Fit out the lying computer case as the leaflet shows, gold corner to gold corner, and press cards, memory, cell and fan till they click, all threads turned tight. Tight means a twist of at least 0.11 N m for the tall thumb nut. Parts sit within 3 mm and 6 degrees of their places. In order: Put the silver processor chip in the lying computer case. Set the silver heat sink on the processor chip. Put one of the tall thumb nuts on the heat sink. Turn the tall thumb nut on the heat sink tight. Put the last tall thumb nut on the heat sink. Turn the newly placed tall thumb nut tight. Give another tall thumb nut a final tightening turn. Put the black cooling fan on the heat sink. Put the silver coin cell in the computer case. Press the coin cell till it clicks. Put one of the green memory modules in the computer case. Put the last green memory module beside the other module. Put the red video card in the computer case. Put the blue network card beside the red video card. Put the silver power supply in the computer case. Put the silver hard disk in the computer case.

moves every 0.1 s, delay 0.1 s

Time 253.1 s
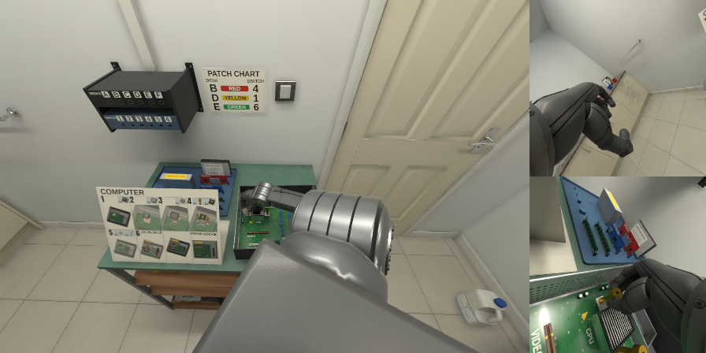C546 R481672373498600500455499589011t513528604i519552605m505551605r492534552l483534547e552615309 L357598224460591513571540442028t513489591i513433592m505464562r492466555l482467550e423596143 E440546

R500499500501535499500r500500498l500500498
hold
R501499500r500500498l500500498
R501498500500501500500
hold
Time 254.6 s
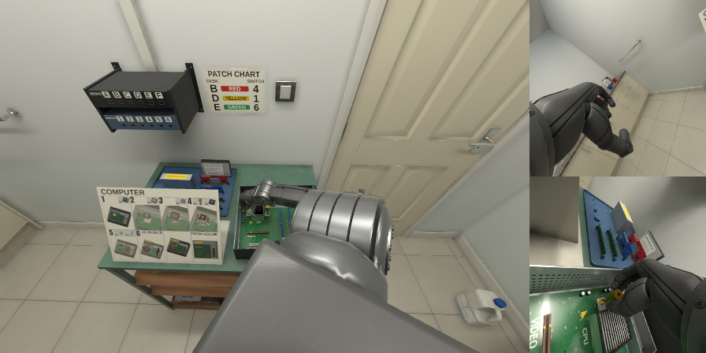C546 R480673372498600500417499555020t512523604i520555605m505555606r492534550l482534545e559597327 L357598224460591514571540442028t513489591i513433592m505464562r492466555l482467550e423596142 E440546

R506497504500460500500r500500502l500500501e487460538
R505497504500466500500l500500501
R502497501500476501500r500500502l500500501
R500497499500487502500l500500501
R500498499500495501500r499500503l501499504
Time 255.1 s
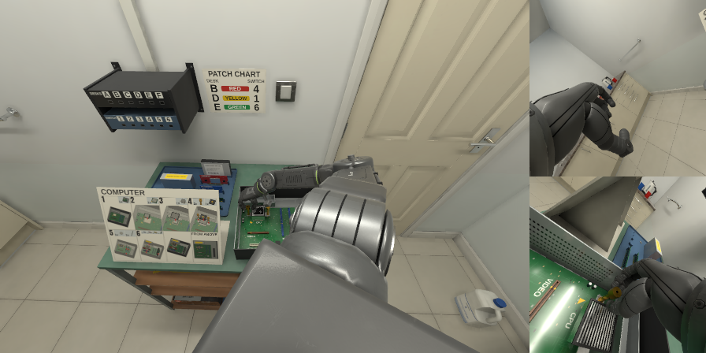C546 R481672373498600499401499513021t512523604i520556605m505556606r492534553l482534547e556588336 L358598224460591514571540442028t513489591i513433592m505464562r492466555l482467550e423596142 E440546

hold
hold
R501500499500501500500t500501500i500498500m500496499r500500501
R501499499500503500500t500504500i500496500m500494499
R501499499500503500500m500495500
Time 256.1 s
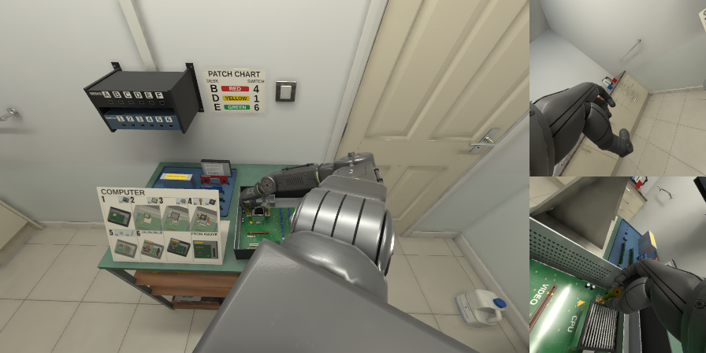C546 R481672372499600499407499535014t512527605i520555605m505553605r491534556l482533550e557586336 L358598224460591513571540442028t513489591i513433592m505464562r492466555l482467550e423596142 E440546

R499499499500547501500t502508497i499495499m500495498r500500498l500500498e508569436
R503498502501555500500t502510496i499495499
R504498502501558499500t503511496i499496499m500494498r500500497l501500498
R502498501501559499500t502510497l501500498
R501498501501557499500r500500498
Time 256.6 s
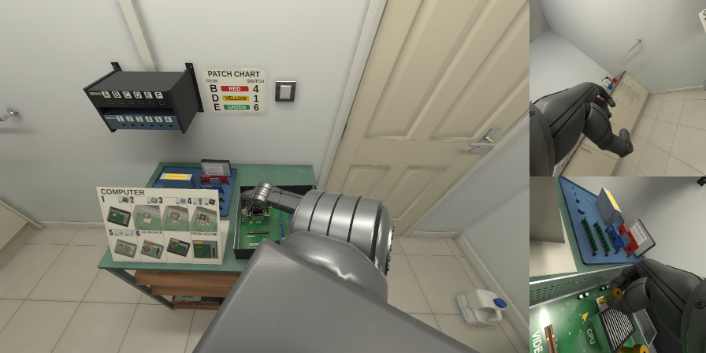C546 R481672373498600500456499590011t513527604i520551605m505551605r492534553l483533548e553614310 L358598224460591513571540442028t513489591i513433592m505464562r492466555l482467550e423596143 E440546

R501498500501543500500m500496499r500500498l500500498
Rt500510497r500500498l500500498
hold
Rr500500498l500501498
Rr500500498
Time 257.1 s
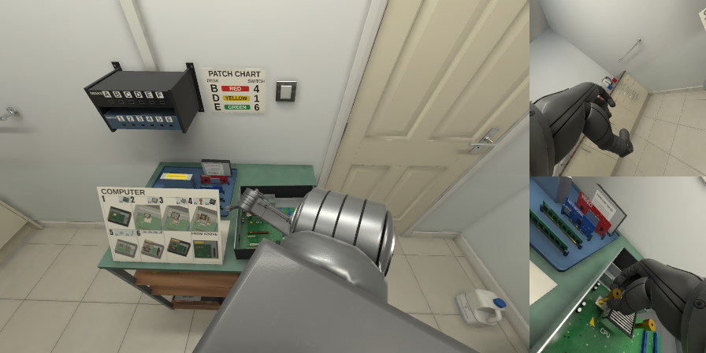C546 R481672373498600502493498600012t513527605i519551605m506551605r492534550l482533545e543622301 L358598224460591514571540442028t513489591i513433592m505464562r492466555l482467550e423596142 E440546

Rt500509498
Rt500504499i500499499m500499499r500500501
R502499500500497500500t500499500i500501500m500501500l500499501
R502499500500483500500m500501500e519488514
R502499500500465500500t500499500i500502500m500502500
R502500500500451500500t500498500i500503500m500503500
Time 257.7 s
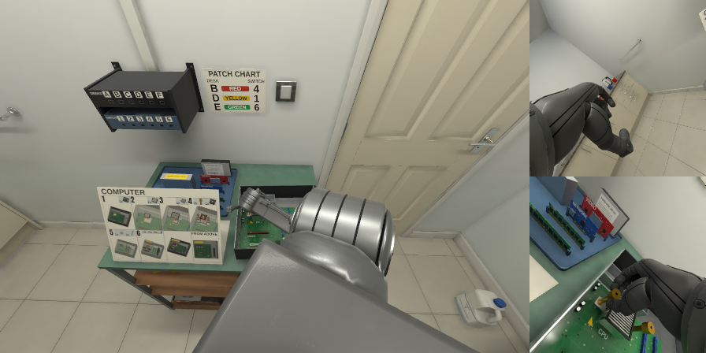C546 R481672373498600502476498597015t513525605i520552605m506553605r492534550l482533545e549619305 L358598224460591514571540442028t513489591i513433592m505464562r492466555l482467550e424596142 E440546

R501500500499444500500t500497500i500503500m500503500
R500500499499443500500i500501500m500503500
R499500498499443501500i500501501r500500502l500500501
R502499499499448501500e497427569
R506498503500456500500t500501500l500501503e489449548
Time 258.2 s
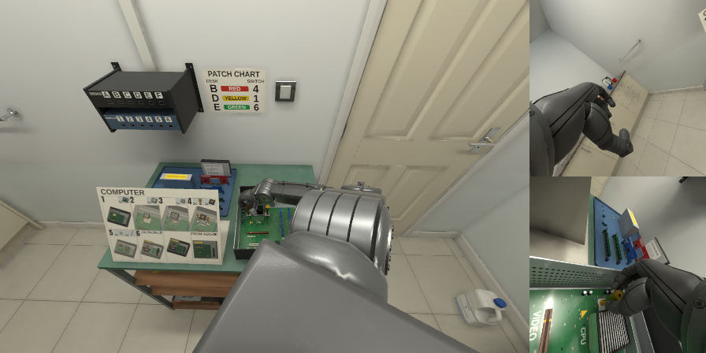C546 R480673371498600499412499547022t513522605i520555605m506556605r492533552l482533546e558593330 L357598224460591514571540442028t513489591i513433592m505464562r492466555l482467550e423596142 E440546

R507497505500463500500i500501500r500500502l500500503
R503497502500473501500
Rr500500502
R500498498500494501500l501500502
R500499499r500500501
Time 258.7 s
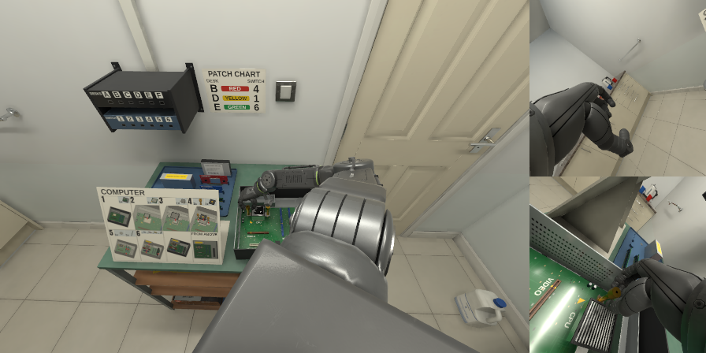C546 R481672373498600499401498512021t513523605i520556605m506556605r492533554l482533549e556589336 L358598224460591514571540442028t513489591i513433592m505464562r492466555l482467550e423596142 E440546

Rr500500501
Rt500503500i500498500m500498500
R501500499500501500500t500506500i500494500m500495500
R501499499500502500500t500506500m500495500
R501499499500503500500t500506500i500494500m500494500
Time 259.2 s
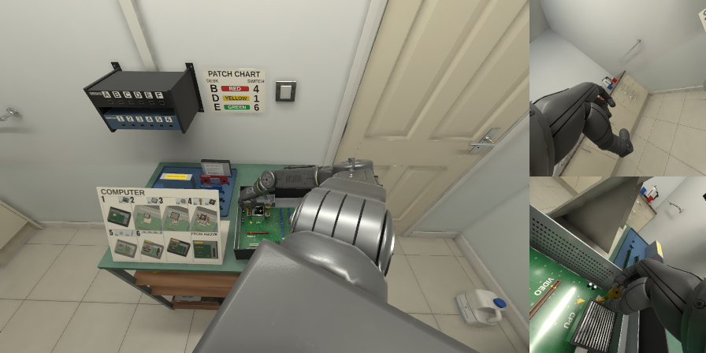C546 R481672373498600499401498513014t513527605i520553606m506553606r492533555l482533550e556589335 L358598224460591514571540442028t513489591i513433592m505464562r492466555l482467550e423596142 E440546

R501499499500504500500t500501499i500499499m500494499
R501500499500513500500t500506498i499496499m500498499
R501500498500525500500t501511497i499494498m499497498r500501498l500500498e507496498
R499500496500534500500t501512497i499493498r500500497e513517480
R498499497500543501500t502509497i499494498l501500498e513550453
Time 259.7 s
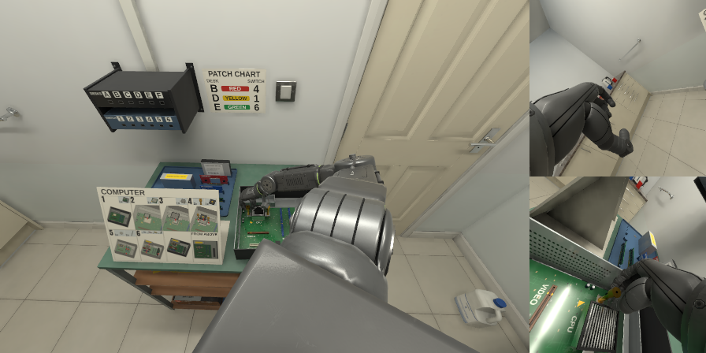C546 R481673372499600499407499536011t511528605i520552606m505551605r492534554l482533549e558588334 L358598224460591513571540442028t513489591i513433592m505464562r492466555l482467550e423596142 E440546

R499499499501550501500t504510497m500496498r500500498l501500498
R502498502501556500500t506511497r500500498
R502498501501558499500i500497499r500500498l500500498
R501498501501558499500r500500498l500500498
R501499500501555500500
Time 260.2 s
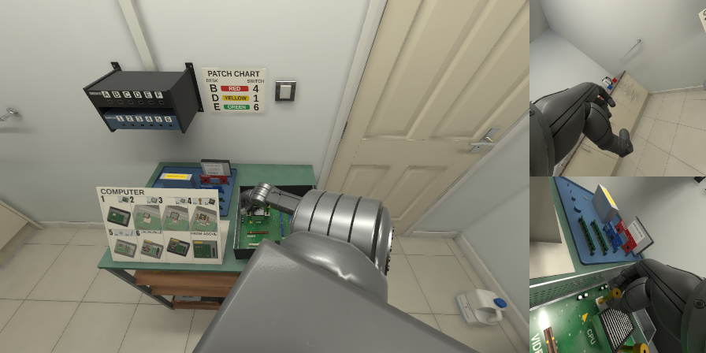C546 R481672373498600500460499591011t512527605i520551605m505551605r492533551l483533546e552616308 L358598224460591514571540442028t513489591i513433592m505464562r492466555l482467550e423596143 E440546

R501499500501539500500t502511497i499496499r500500498l500500498
hold
hold
R501499500
Rr499501499l500501499
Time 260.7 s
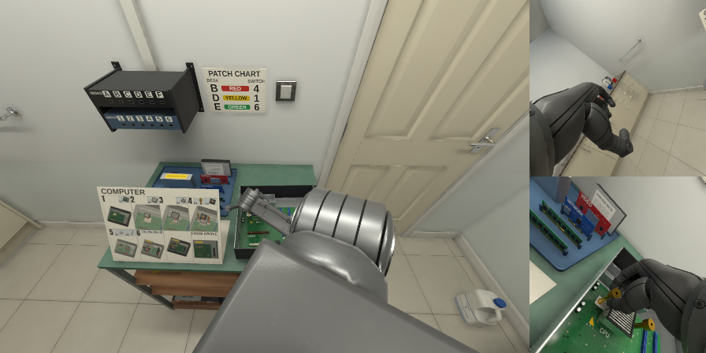C546 R482672373498600502493498600011t512527605i520551605m505550605r492533549l482533544e543623300 L358598224460591514571540442028t513489591i513433592m505464562r492466555l482467550e423596142 E440546

Rt502509497i499497499m500498499r500501499
R501499500500499500500t501503500i500499500m500499500l501500500
R501499500500495500500t500499500i500501500m500501500r500499501l500499501
R501499500500479500500t500499500i500501500m500501500r500499501
R501500500499462500500t500499500i500502500m500502500
R501500500499449500500t500498500i500503500m500503500e545458544
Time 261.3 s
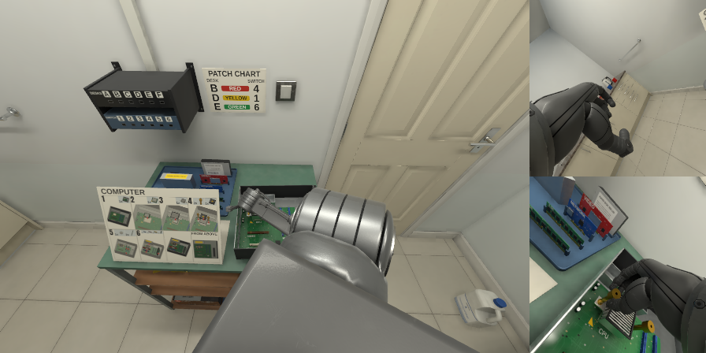C546 R481672373499600502480498598015t512525605i520552606m505551605r492533549l482533544e548619304 L358598224460591514571540442028t513489591i513433592m505464562r492466555l482467550e423596142 E440546

R501500500499444500500t500496499i500504500m500504500r500500501l500500501
R501500499499443501500t500497499r500500503
R500500498499443501500t500499499l500501503
R502499500499449501500r500501504l500500503
R505498504500457500500l501500502
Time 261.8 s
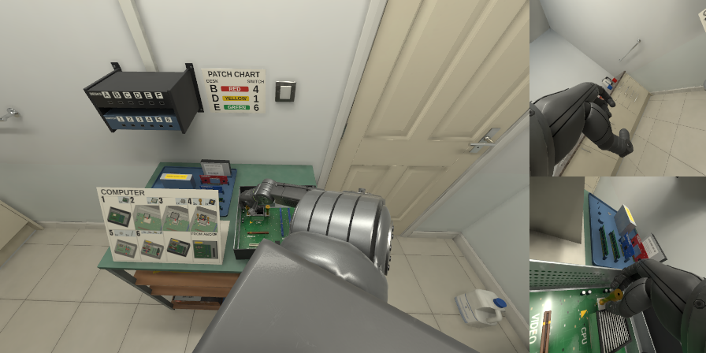C546 R480673371498600499414499550022t512522604i520556606m505556605r492533552l482533547e558593331 L357598224460591514571540442028t513489591i513433592m505464562r492466555l482467550e423596142 E440546

R506497505501465500500r500501503l501499502
R503497502500476501500r500500502l500500501
Rl500500501
R500498499500496501500l500500501
Rl500500501
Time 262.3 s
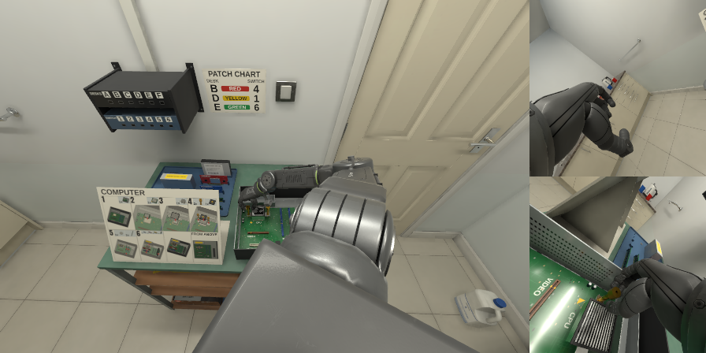C546 R481672373498600499401498512021t512522604i520556606m505556605r492534555l482532549e555589336 L358598224460591514571540442028t513489591i513433592m505464562r492466555l482467550e423596142 E440546

R500499499
Rt500503500i499495499m500497500
R501499499500501500500t500504500i499494499m500496500
R501499499500502500500t500504500i500495500m500496500
R501499499500503500500t500504500i500501500m500495500
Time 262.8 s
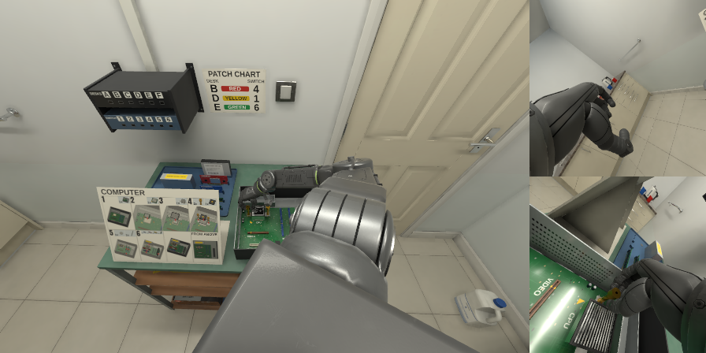C546 R481672373498600499401498513015t512525604i520553605m505552605r492534555l482532550e556588336 L358598224460591514571540442028t513489591i513433592m505464562r492466555l482467550e423596142 E440546

R501500499500506500500t500504500m500495500
R502500499500515499500t501500500i500498500m501500500
R501500498500524500500t501504499i499495500m500499499e506493501
R499499496500531501500t501508497i499493498m500496497r500500497l501500498e512515484
R498499496500539501500i499494498e514549455
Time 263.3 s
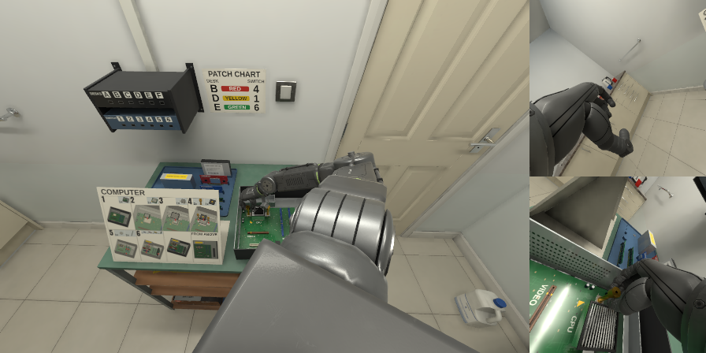C546 R481672372499600499407499536012t512527604i520551606m505551605r492534555l482532549e558587336 L358598224460591513571540442028t513489591i513433592m505464562r492466555l482467550e423596142 E440546

R500499499500548501500t502509498
R503498501501556500500t504510498i500498500m500495499r499500498l501500498
R503498501501558500500t505510498r499500498
R502498500501558499500r500500498l500500498
R501499500501555499500i499495499r500500498l500500498
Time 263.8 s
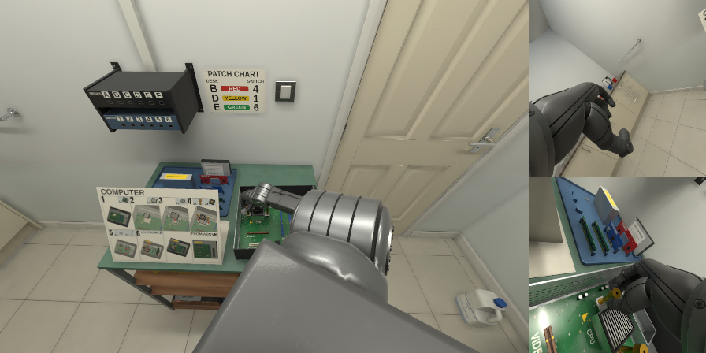C546 R481672373498600500458499591011t512527604i520551606m506551606r492534551l483533546e553615309 L358598224460591514571540442028t513489591i513433592m505464562r492466555l482467550e423596143 E440546

R500499500501540499500
R501499500500522500500i499496499r500500498l500501498
R501499500500508500500
hold
Rt501508498i499498499m499497499r500501499l500501499
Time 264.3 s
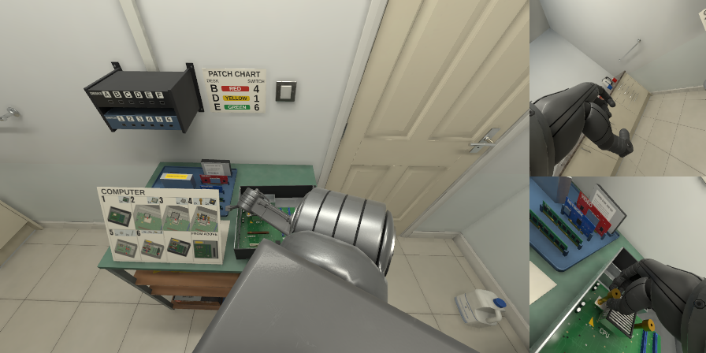C546 R481672373498600502493498600011t513526605i520550606m506550605r492534549l482533544e543622301 L358598224460591514571540442028t513489591i513433592m505464562r492466555l482467550e423596142 E440546

Rt501507498
R501499500500499500500t500503499i500499499m500499499
R501500500500496500500t500499500i501500500m501500500r500499501l500499501
R501500500500481500500i500501500m501501500e520488514
R501500499500463500500t500499500i500502500m500502500
R501500499500450500500t500498500i500503500m500503500
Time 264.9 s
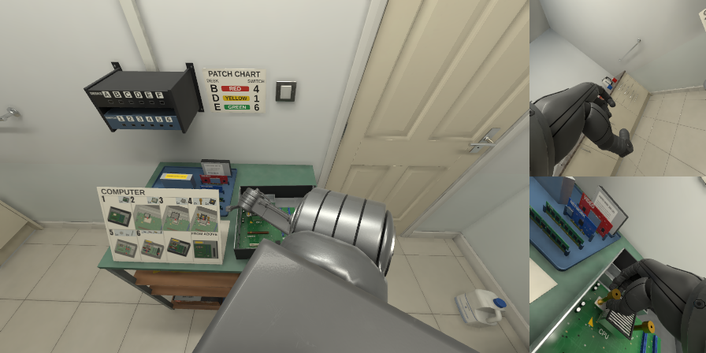C546 R481672373499600502481498598014t512524605i520551605m506551606r492533549l482533544e549619305 L358598224460591514571540442028t513489591i513433592m505464562r492466555l482467550e423596142 E440546

R501500499499445500500t500496500i500506500m500506500
R501499499499444501500t500497500i500504500m500504500r500500502l500500502
R500499499499445501500t500500499r500501504
R502499500499450501500t500501500
R505498503500457500500t500501500r500500503l500500501e489452546
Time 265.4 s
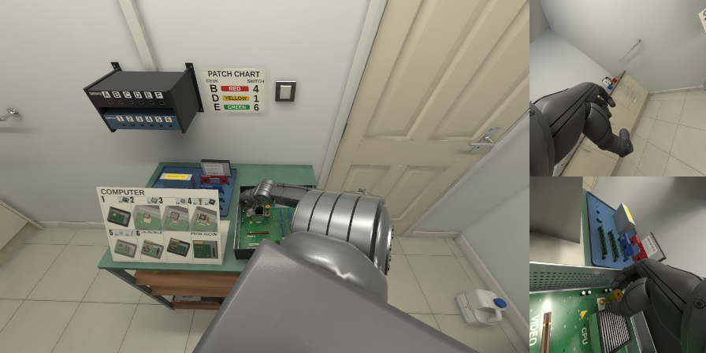C546 R480673372498600499415499553022t512522604i520556605m506556606r492534552l482533546e558593331 L357598224460591514571540442028t513489591i513433592m505464562r492466555l482467550e423596142 E440546

R506497505501463500500l500500501
R503497502500473501500r500500502
R500497499r500500502l501500503
hold
hold
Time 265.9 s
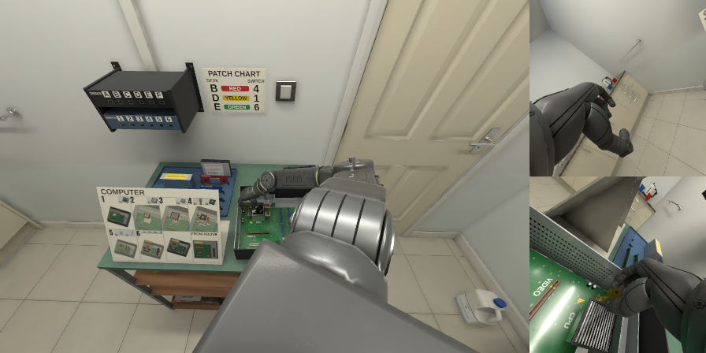C546 R481672373498600499401499513022t512522605i520556605m506556606r492534555l482533548e556589335 L358598224460591514571540442028t513489591i513433592m505464562r492466555l482467550e423596142 E440546

Rl500500501
Rt500503500i500497500m500497500
Rt500506500i500495500m500494500
R500499499500502500500i500494500
R501499499500503500500t500505500i499494500m500494500
R501499499500505500500t500502499i499498499m500498499
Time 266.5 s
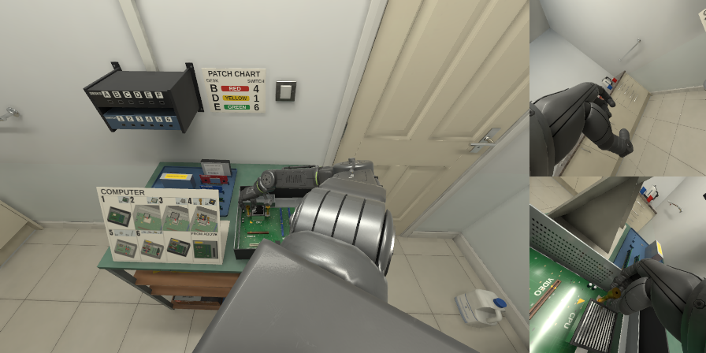C546 R481672373498600499401499513013t512526605i521552606m506552606r492534555l482533550e556589335 L358598224460591514571540442028t513489591i513433592m505464562r492466555l482467550e423596142 E440546

R502500499500514500500t501507498i499497499m499497498r500500499l500500499
R501500498500526500500t501510497i499495498m499496497r500500497l500500498e507496498
R500500497500535500500t501508498i499496499l501500498
R498499497500543501500t502508498i499495498m500497499r500500497l501500498
R499499499501551501500i499495498l501500498
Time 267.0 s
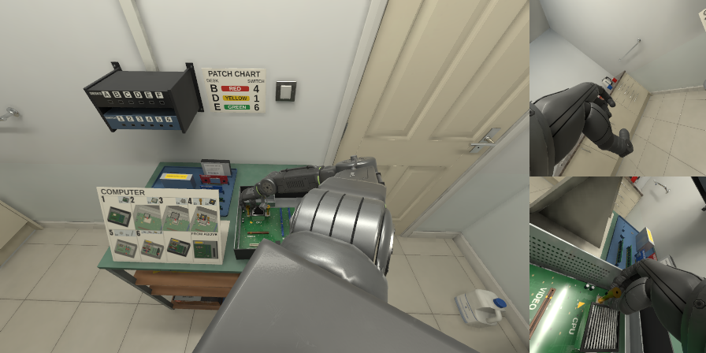C546 R481673372499600499410499543011t510527604i520552605m505550605r492534553l482533548e559592331 L358598224460591513571540442028t513489591i513433592m505464562r492466555l482467550e423596142 E440546

R501498500501556500500t505509497r500500498l500500498
R502498501501558500500i500498499r500500498l500500498
R501498500501558499500
R500499500501553499500r499500498l500500498
R500499499501537499500
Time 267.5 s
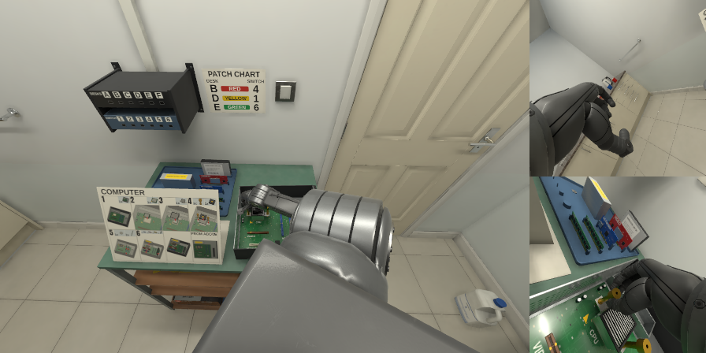C546 R481672373498600501469499595011t512527604i520551605m505550605r492533550l483533545e548619306 L358598224460591514571540442028t513489591i513433592m505464562r492466555l482467550e423596143 E440546

hold
hold
R501499500500501500500r500501499l500501499
hold
Rt502507498i499498500m500498499
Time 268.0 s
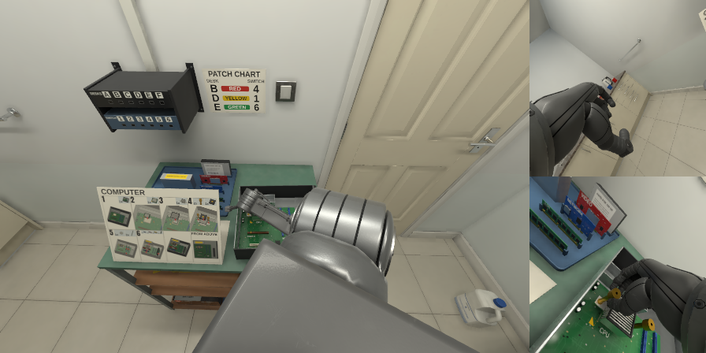C546 R481672373499600502492498600011t512527604i520551605m505550605r492534548l482534543e544622302 L358598224460591514571540442028t513489591i513433592m505464562r492466555l482467550e423596142 E440546

R500499500500499500500t500502500i500499500m500499500l500499500
R500499500500494500500t500499500i500501500m500501500r500499501
R501499500500477500500t500499500m500502500l500499501
R501499500500460500500t501499500i500503500m500502500
R501500500500448500500t501498500i500503500m500503500
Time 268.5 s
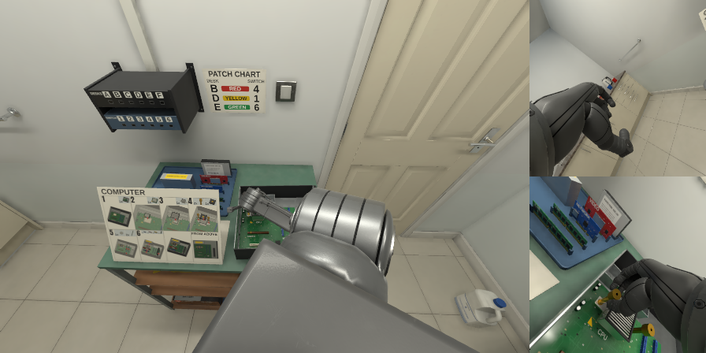C546 R481672373499600502471498596016t512524605i520552605m505552605r492533549l482533544e550618306 L358598224460591514571540442028t513489591i513433592m505464562r492466555l482467550e424596142 E440546

R501500499499444501500i500502500
R501500498499444501500
R501499498499446501500m500502500r500500502l501500501
R503499501499452500500i500501500m500502500r500501504e493430565
R506498504500459500500r500500504l500500503e487456542
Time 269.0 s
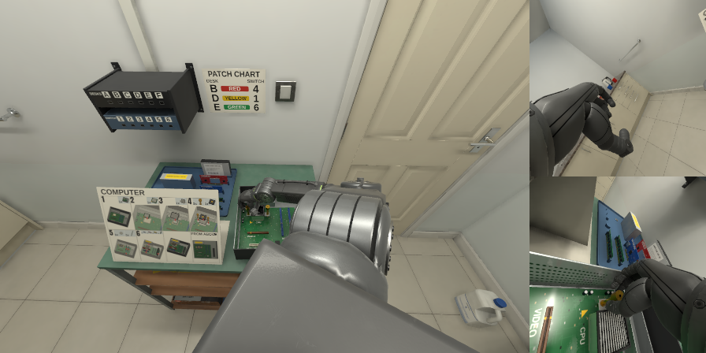C546 R480673371498600499410499544020t512523605i520555605m505555605r492533551l482533545e558592332 L357598224460591514571540442028t513489591i513433592m505464562r492466555l482467550e423596142 E440546

R506497505500465500500i500501500l500500503
R502497501500475501500r500500502
hold
Rr500500502l500500501
Rl500500501
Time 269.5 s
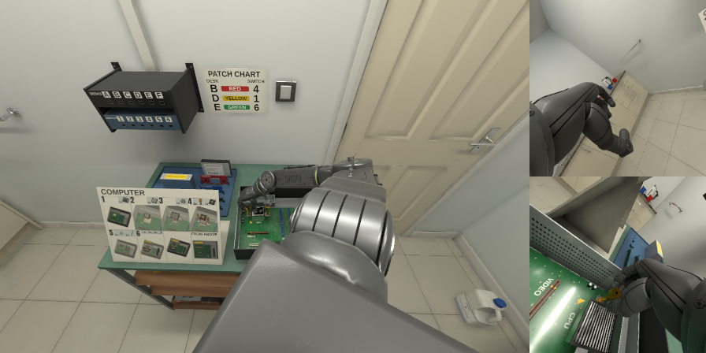C546 R481672373498600499401498512021t512522605i520555605m505556605r492533554l482533548e555589336 L358598224460591514571540442028t513489591i513433592m505464562r492466555l482467550e423596142 E440546

Rl500500501
Rt500503500i500499501m500497500r500501501l501500502
R501499499500501500500t500506500i500496501m500495500
R501499499500502500500i500495500m500495500
R501499499500503500500t500505500i500493500m500495500
R501499499500505500500t500501500i499498500m500499500
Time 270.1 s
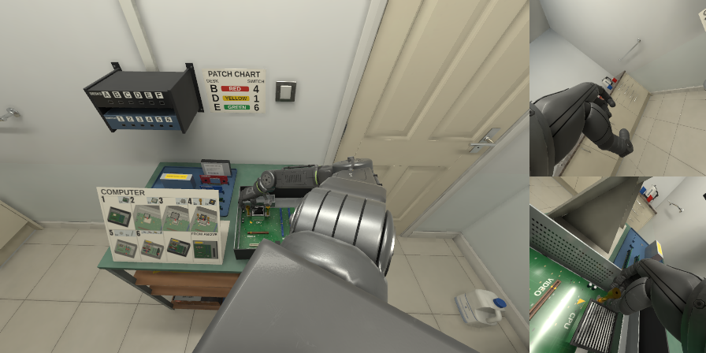C546 R481672373498600499401499513013t512526605i521552606m505552606r492534556l482533550e555589336 L358598224460591514571540442028t513489591i513433592m505464562r492466555l482467550e423596142 E440546

R501500500501514500500t501506498i499496499m500498499r500500499l500500499
R501500498500524500500t502511496i498495497m500496497r500500497l500500498e505492502
R499500497500531501500m500496498e511511486
R498499497500538501500t502509498i499494498l501500498e514545458
R499498499500547501500t503509498r500500498l501500498
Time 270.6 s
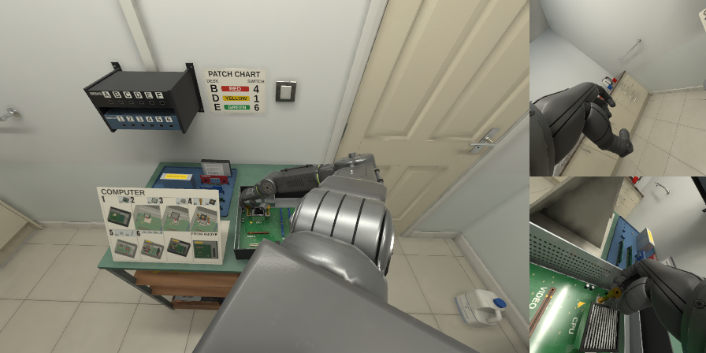C546 R481673372498600499408499540011t510527604i520551605m505550605r492534553l482533548e559591332 L358598224460591513571540442028t513489591i513433592m505464562r492466555l482467550e423596142 E440546

R502498501501555500500t505510497i500497499r500500498
R502498501501558500500
R501498500501558499500r500500498l500500498
R501498500501556499500
R501499500501542499500
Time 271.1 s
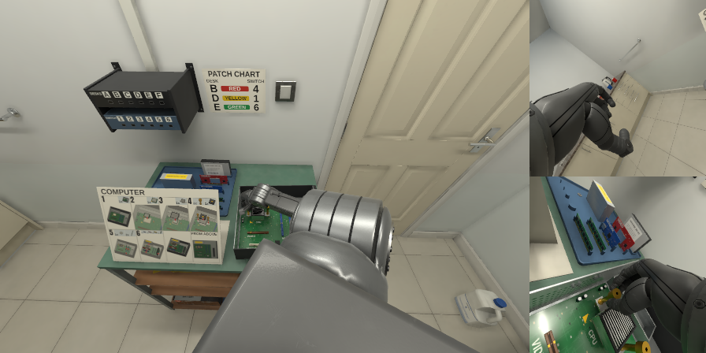C546 R481672373498600501464499593011t512527604i520550605m505550605r492534551l483533546e549618306 L358598224460591514571540442028t513489591i513433592m505464562r492466555l482467550e423596143 E440546

R500499499501524500500r500500498l500501498
hold
hold
R501499500t503511497r500501499l500501499
Rt502509498i499497500m500498499
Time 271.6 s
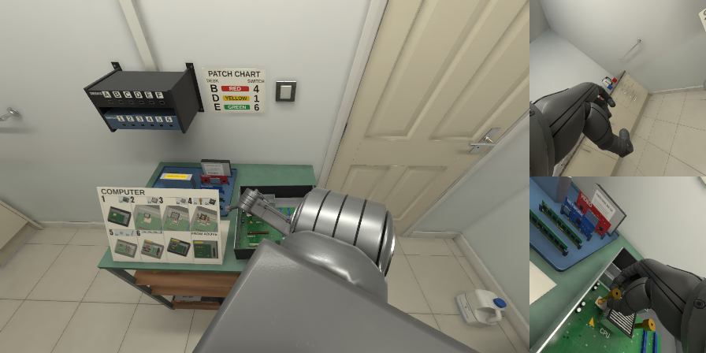C546 R481672373498600502493498600011t512526604i520550605m505550605r492534549l482534543e543622301 L358598224460591514571540442028t513489591i513433592m505464562r492466555l482467550e423596142 E440546

R500499500499499500500t501504499i500499500m500499500
R500499500500497500500t500499500i500500499m500501500r500499501l500499501
R501499500500483500500i500501500m500501500
R501499500500465500500t500499500i500502500m500502500e535476526
R502500499500451500500t501498500i500503500m500503500
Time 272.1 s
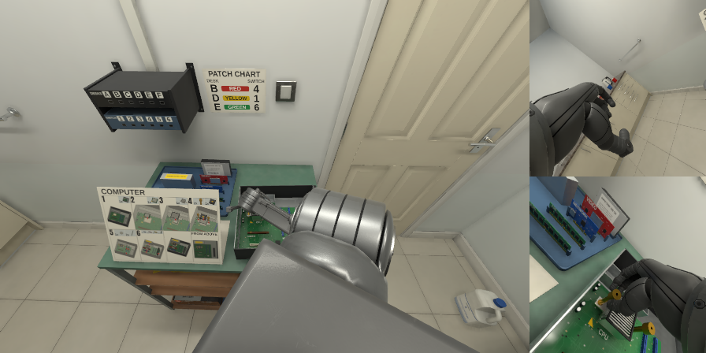C546 R481672373499600502475498597015t512524605i520552605m505552605r492533549l482533544e548619304 L358598224460591514571540442028t513489591i513433592m505464562r492466555l482467550e423596142 E440546

R502500499499445500500t500497500i500503500m500503500
R501500499499444500500
R500500499499444501500t500499500i500502500m500502500r500500503l500500502
R502499500499449501500t501501500l500500503
R505498503500456500500r500499503e489449549
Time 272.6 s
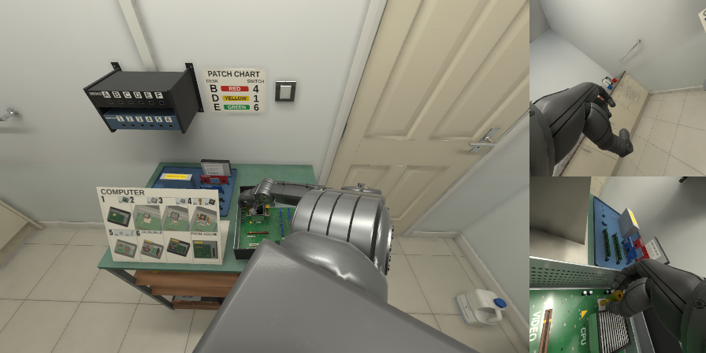C546 R480673371498600499412499547021t512522605i520555605m505555605r492533551l482533546e558594330 L357598224460591514571540442028t513489591i513433592m505464562r492466555l482467550e423596142 E440546

R507497505500462500500i500501500r500500502
R503497502500472501500m500501500r499501503l500499503
hold
R500498498500494501500r500500502l500500501
Rr500500501l501500501
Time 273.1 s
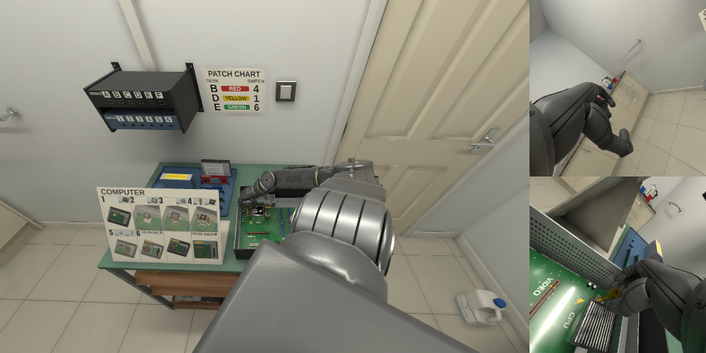C546 R481672373498600499401498512021t513523605i520556605m505556605r492534555l482533549e556589335 L358598224460591514571540442028t513489591i513433592m505464562r492466555l482467550e423596142 E440546

hold
Rt500503500m500499500
R500499499500501500500t500506500i500496500m500495500
R501499499500502500500
R501499499500503500500t500506500i500496500m500495500
R501500499500504500500t500500499m500495500
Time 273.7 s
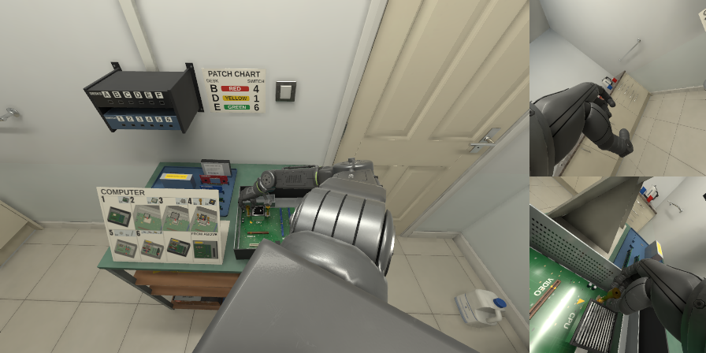C546 R481672373498600499401499513014t513526605i520553605m505552605r492534556l483532550e556589335 L358598224460591514571540442028t513489591i513433592m505464562r492466555l482467550e423596142 E440546

R501500499500513500500t500503499i499500500m500499500
R501500498500525500500t501508498i499498500m500498499r500500499e507497498
R500500497500534500500t501509498i499497499r500500497l500500498
R498499497500543501500t501509498i499496499m500497498
R498499499501550501500t503509498i499496499m500496498
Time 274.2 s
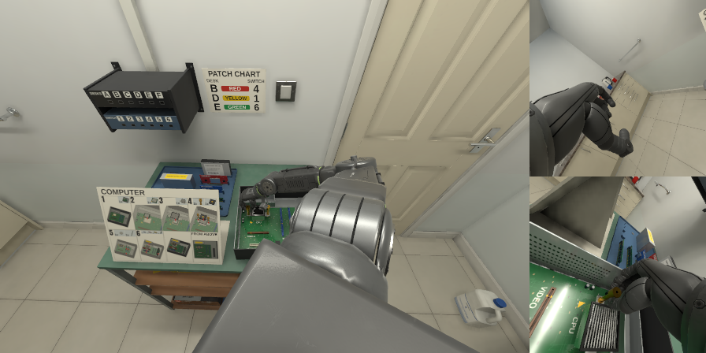C546 R481673372499600499409499541012t511528605i520552605m505552606r492534554l482533549e559592331 L358598224460591513571540442028t513489591i513433592m505464562r492466555l482467550e423596142 E440546

R501498501501556500500t505510497m500495498r500500498l501500498
R502498501501558500500t506511497i500499499r500500498
R501498501501558500500i500498499r500500498l501500498
R500499500501554500500r500500498l500500498
R500499500501539499500
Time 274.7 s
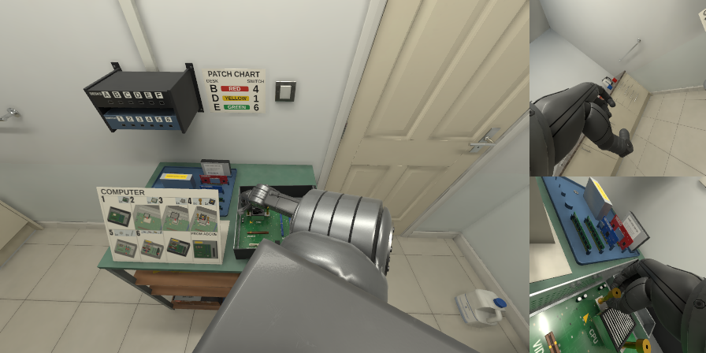C546 R481672373498600501467499595011t512527605i520552605m505550605r492533551l483533546e549618306 L358598224460591514571540442028t513489591i513433592m505464562r492466555l482467550e423596143 E440546

Rt503511497r500500498l500501498
R500499500
hold
Rt504511497r500501499l500501499
Rt503508498i500498500m500498499
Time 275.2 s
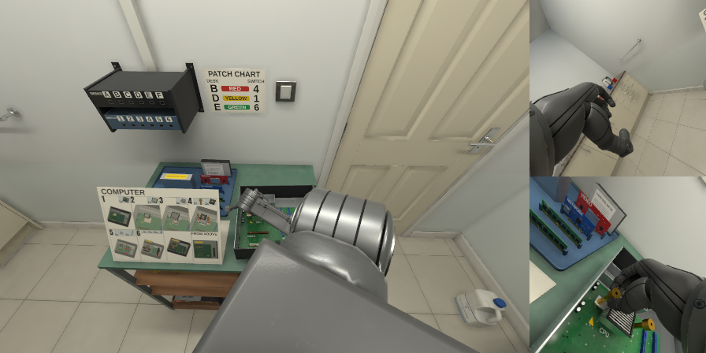C546 R481672373499600502493498600011t511527605i520552605m505550605r492534549l482534544e543622302 L358598224460591514571540442028t513489591i513433592m505464562r492466555l482467550e423596142 E440546

Rt501503500i500499500m500499500
Rt500499500i500501500m500501500r500499501l500499501
Rt500499500i500502500m500501500
Rt501499500i500503500m500502500
Rt501498500i500503500m500503500
Rt501494499i500505500m500505500r500500501
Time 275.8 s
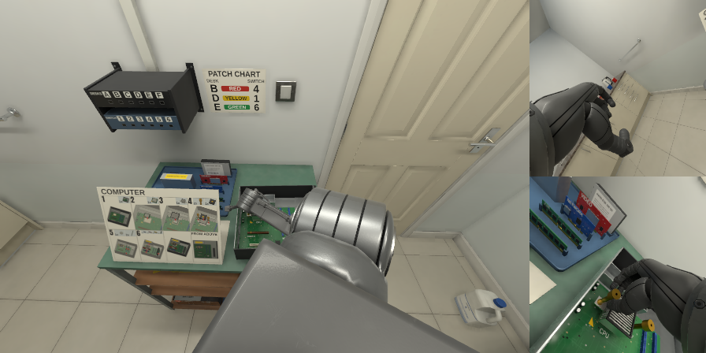C546 R481672373499600502492498600017t511524605i520554605m505553605r492533549l482533544e543622302 L358598224460591514571540442028t513489591i513433592m505464562r492466555l482467550e423596142 E440546

Rt501495499m500505500r500500503l501499502
Rt501498499i500502500l500500504
hold
Rr500500502l500500502
R501497500l500500501
